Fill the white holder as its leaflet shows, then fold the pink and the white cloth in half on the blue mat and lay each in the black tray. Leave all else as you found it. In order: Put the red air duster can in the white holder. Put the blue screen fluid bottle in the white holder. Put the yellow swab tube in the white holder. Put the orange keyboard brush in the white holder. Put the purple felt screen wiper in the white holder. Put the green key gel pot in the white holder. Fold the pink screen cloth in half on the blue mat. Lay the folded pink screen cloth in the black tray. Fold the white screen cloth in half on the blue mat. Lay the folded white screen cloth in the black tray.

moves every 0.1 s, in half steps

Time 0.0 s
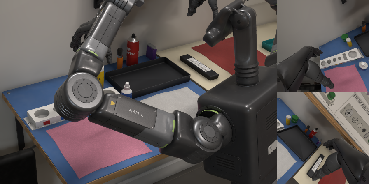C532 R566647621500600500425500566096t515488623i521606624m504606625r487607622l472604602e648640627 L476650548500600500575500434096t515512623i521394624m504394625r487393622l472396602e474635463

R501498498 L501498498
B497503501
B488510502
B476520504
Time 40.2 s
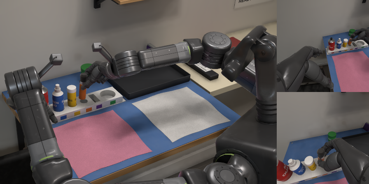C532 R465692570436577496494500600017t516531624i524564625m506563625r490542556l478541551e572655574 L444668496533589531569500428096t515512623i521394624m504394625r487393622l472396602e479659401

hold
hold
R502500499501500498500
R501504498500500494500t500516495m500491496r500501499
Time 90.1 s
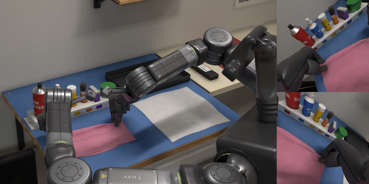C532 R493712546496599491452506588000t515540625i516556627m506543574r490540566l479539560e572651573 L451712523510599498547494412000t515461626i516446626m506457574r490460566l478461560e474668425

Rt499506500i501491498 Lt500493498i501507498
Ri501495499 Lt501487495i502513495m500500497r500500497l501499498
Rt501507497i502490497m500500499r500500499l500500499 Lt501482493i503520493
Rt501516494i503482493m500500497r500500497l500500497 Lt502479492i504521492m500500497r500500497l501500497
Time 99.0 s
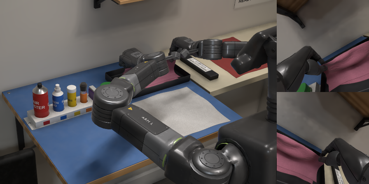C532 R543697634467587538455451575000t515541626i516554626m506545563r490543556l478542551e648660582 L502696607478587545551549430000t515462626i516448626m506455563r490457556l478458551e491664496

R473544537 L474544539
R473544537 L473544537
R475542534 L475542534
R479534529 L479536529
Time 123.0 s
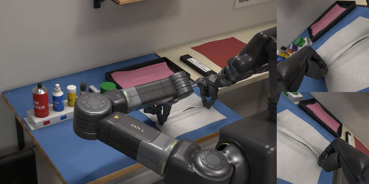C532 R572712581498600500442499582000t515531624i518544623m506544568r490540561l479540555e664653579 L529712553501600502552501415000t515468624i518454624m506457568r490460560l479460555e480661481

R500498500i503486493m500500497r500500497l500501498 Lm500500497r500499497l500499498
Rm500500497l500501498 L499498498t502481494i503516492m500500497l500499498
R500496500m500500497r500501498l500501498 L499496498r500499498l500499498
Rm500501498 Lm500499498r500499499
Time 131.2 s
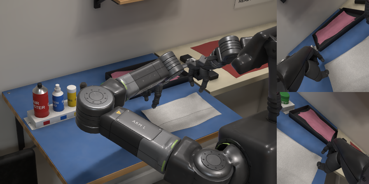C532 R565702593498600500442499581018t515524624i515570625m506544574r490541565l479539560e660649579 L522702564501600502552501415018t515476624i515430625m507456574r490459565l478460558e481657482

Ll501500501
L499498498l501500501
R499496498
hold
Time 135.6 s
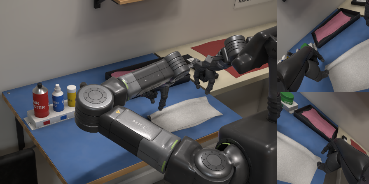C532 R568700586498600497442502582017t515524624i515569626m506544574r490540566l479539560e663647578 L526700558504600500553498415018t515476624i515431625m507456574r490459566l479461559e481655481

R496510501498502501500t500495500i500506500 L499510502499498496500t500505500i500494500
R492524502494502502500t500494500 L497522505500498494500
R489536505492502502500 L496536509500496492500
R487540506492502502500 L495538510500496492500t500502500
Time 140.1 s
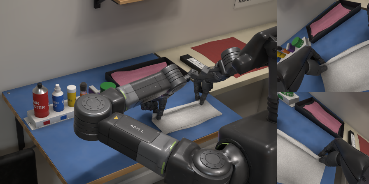C532 R568712585496600491445506583000t513540626i524548625m506544566r491540558l479540553e662653579 L528712558510599499555494417000t515461625i517446626m507456566r490459559l479460553e480662481

Rt503522492i496484492 Lt502480492i503520492m500500497
Rt505522492i499481491m500501498r499501499l500501499 Lt502479492m500499498r500499498l500499499
R502496499l500501499 L499498496l500499499
R502494499r499501499 L499494496r500499499
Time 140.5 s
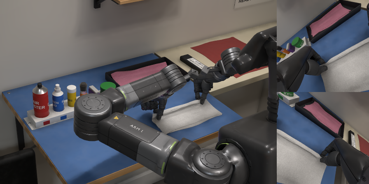C532 R567712585496600491445506583000t509541625i517552626m506545563r490541557l478541551e661653579 L528712558510599499555494417000t515461625i517447626m507455563r490458556l478458551e480662481

R503478497r500502499 L501478496502500501500r499499499
R504456493502500501500 L502458493505500503500
R508434485508500506500 L508436485508500506500
R514426477513500509500 L512426478510500507500
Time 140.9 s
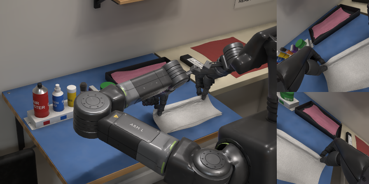C532 R568705584495600493445503583000t509541625i517552626m506545563r490543556l478542551e663650578 L528705557509600502555497417000t515461625i517447626m507455563r490457556l478458551e480659480

R516430477513500509500e521472486 L514430477511500509500e505460494
R513444480510500505500 L511444480510498507500e505464494
R507466488505500503500 L507464488
R502486493 L502486493502500501500
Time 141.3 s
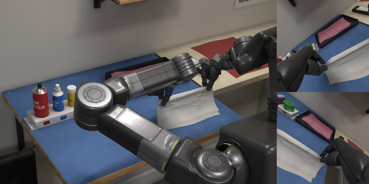C532 R571694580490600500445495583000t509541625i517552626m506545563r490543556l478542551e667646576 L531694554504600509556505417000t515461625i517447626m507455563r489457556l478458551e481652479

hold
hold
hold
R501476498508502506500 L501476496507500504500
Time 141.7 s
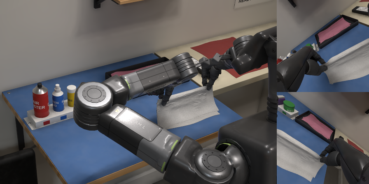C532 R570694580491600500445495583000t509541625i517552626m506545563r490543556l478542551e667646576 L530694554504600509556505417000t515461625i517447626m507455563r489457556l478458551e481652479

R501454498515502510500 L501454496515498510500
R500434500523502514500 L501432502523498514500
R496430509525502516500 L497430511523498516500
R488438531523502514500 L486438531523498514500
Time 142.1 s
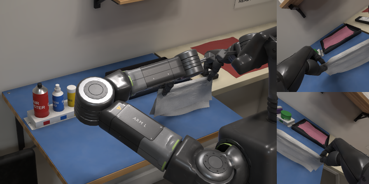C532 R570683581482598513447480582000t509541625i517551626m506545563r490543556l478542551e669644574 L530683555495598521556520419000t515461625i517447626m507455563r489457556l478458551e482647479

R478450554518502513500e498492499 L476452553518498513500e509482510
R470464571515502510500e490498503 L468466570515498510500e513490515
R466472578515502508500e485502506 L464472577513498511500e514496521
R464478579513502509500e480508510 L464478579513500509500e513504523
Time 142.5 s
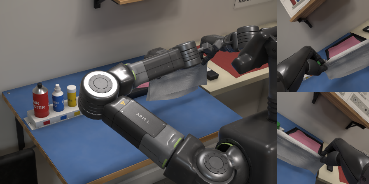C532 R565675595475594524450467580000t509541625i517551626m506545563r490543556l478542551e668643575 L524675568487594532554533423000t515461625i517447626m507455563r489457556l478458551e484645481

R464482579513502509500e478508510 L464482579513500509500e514508525
R465486575513502509500e476508511 L465486575512500507500e514510525
R466494568512500507500e474510510 L465492566512498507500e513512523
R467502557510500507500 L465502558512498507500
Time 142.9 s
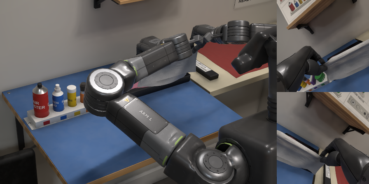C532 R557672610471590532453458577000t509541625i517551626m506545563r490543556l478542551e663644577 L517672584483591539553542426000t515461625i517447626m507455563r489457556l478458551e487646486

R467508551510500507500 L465508552512500507500
R471514544508502506500 L469516544510500505500
R474522539507502504500 L471522537507500504500
R481530526506500505500 L481530526505500503500
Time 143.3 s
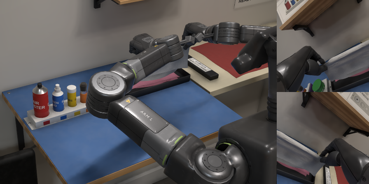C532 R551675620468587537455452575000t509541625i517551626m506545563r490543556l478542551e658648579 L511675594479587544551548429000t515461625i517447626m507455563r489457556l478458551e488650489

R487538518 L486538517
R490544515e485520506 L489544513502500501500e501524510
R487546518 L487548518e503524512
R482544524 L480548524e506526515
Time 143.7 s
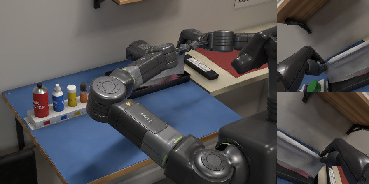C532 R549684624466586538456450575000t509541625i517551626m506545563r490543556l478542551e655652580 L509684598478586545551550430000t515461625i517447626m507455563r489457556l478458551e488655491

R477546529 L476548532
R475546534 L473546535
R475546536 L475546534
R475544536 L475544534
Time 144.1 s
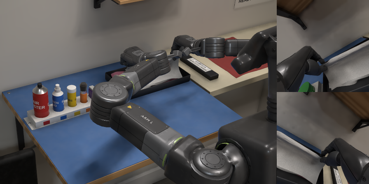C532 R544694631466586537455450575000t509541625i517551626m506545563r490543556l478542551e649657582 L504694605478586545551550430000t515461625i517447626m507455563r489457556l478458551e490661494

R475544534 L475544534
R475544536 L475544534
R476544534e459524501 L475544534e521526523
R480538531 L477540529e523522522
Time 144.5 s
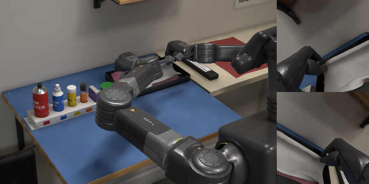C532 R539703639466586537455451575000t509541625i517551626m506545563r490543556l478542551e642662583 L499703612478587545551549430000t515461625i517447626m507455563r489457556l478458551e493667498

R482530526 L480530524
R489518513 L489518512
hold
L499498498
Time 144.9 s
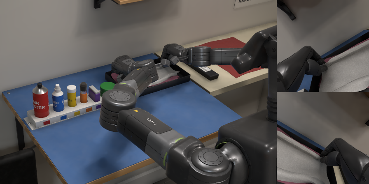C532 R536708643466586537455450575000t509541625i517551626m506545563r490543556l478542551e639664583 L496708616478586545551550430000t515461625i517447626m507455563r489457556l478458551e496669501

R501496498
hold
Rt508520493i503481492 Lt501480493i502518493
R501496498t507507497i501494497m500499504r500499502l501499502 L501496496t501492497i501506497m500501504r500501503l501502502
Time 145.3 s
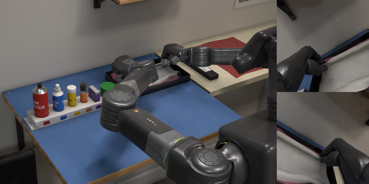C532 R536708643466586538456450574000t509541625i517551626m506545563r490543556l478542551e639664583 L496708616478586545551550430000t516461625i520447626m507455563r489457556l478458551e496670501

R501492496t506490500i498512500m500499506r500498506l501498505 L501492496t499509499i496489500m500502507r500501504l501502506
R503490495t506482499i497524501m500498508l501498507 L502488493t500519500i492481500m500500506r500502508l501502508
R504480491t506481499i498522500m500499508r500499504l500499506 L504480491t501521500i495480499m500500506
R508464485t501488499i499511499m500500505r500500502 L506464486t500512500i497489499m500500505r500500503
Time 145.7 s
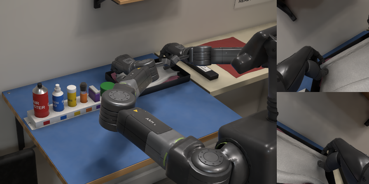C532 R537706642466586538456450575016t515526624i515570626m506543572r490541562l479539558e639664583 L497706616478586545551550430017t515475625i516431626m507456570r490460563l479461558e495669500

R515442479t500496500i500502499r500500502 L508444477t500503500i499497500r500500502
R523430471498500499500i500499500r500500502 L515430465498500499500i500501500l500500501e482458480
R528426454494500495500r500500502e531450493 L520426448494500495500e478452473
R538430435488498493500e541446490 L528430430491500490500r500500501e470452461
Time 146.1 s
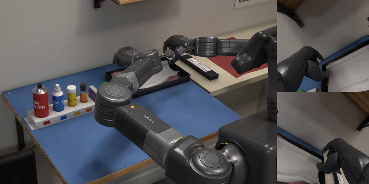C532 R541695637467587536455452575021t515521624i515572625m506543574r490541564l478539559e645657582 L499694609479587544551548429021t515478625i515428625m507457574r490460565l479461560e492661496

R544434423483498492500r500499501e546448487 L531434414488502487500e468452455
R548440415481498491500r500499501e550456486 L535442405485502485500
R548442413481498491500e546458485 L535442405483502486500
R549444411480498489500e543462482 L536444402481502485500e486478475
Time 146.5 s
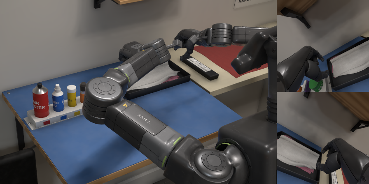C532 R550683621471592526452463580021t515521624i515572625m506543574r490540566l479539559e655647579 L506683592487592537554537425021t515478625i515428625m507457574r490460566l478461560e485652486

R550442413480498489500e540464480 L536442402483502484500e482458453
R550440413481496491500e540462478 L536442402483504484500
R550448413481496491500e538468479 L536446402485504485500
R549452411481498491500e530478483 L537452404483502486500
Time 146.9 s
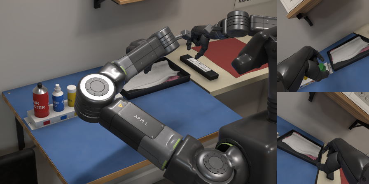C532 R560672603476596513449476582021t515521624i515572625m506543574r490540566l479539559e664640575 L514672572497596527556524420021t515478625i515428625m507457574r490460566l478461560e481645477

R550466413483498492500e529484483 L540466407486502487500
R551490417488498493500e537494485 L543490413489502491500
R547512426493500496500 L542512423
R537522441 L535522442497500497500
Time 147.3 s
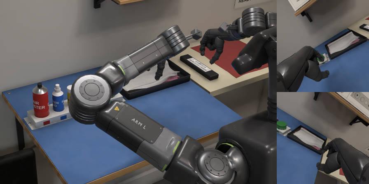C532 R570669587480598505447485584021t515521624i515572625m506543574r490540566l479539559e671639572 L522669555503598520556515419021t515478625i515428625m507457574r490460566l478461560e479641470

R524522460498500499500 L526522459
R511512480 L513514480
hold
hold
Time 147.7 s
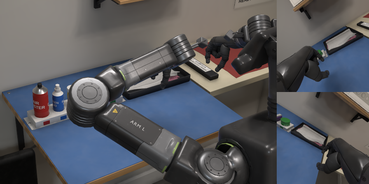C532 R573673582481598504447486584021t515521624i515572625m506543574r490540566l479539559e674640571 L525673550504598520556514419021t515478625i515428625m507457574r490460566l478461560e478642468

hold
hold
hold
hold
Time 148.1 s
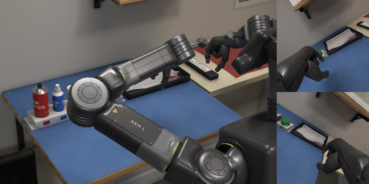C532 R573673582481598504447486584021t515521624i515572625m506543574r490540566l479539559e674640571 L525673550504598519556514419021t515478625i515428625m507457574r490460566l478461560e478642468

hold
hold
hold
hold
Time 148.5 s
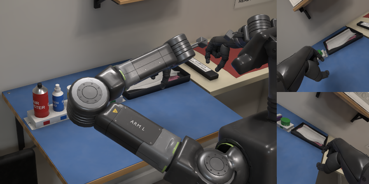C532 R573673582481598504447486584021t515521624i515572625m506543574r490540566l479539559e674640571 L525673550504598519556514419021t515478625i515428625m507457574r490460566l478461560e478642468

done
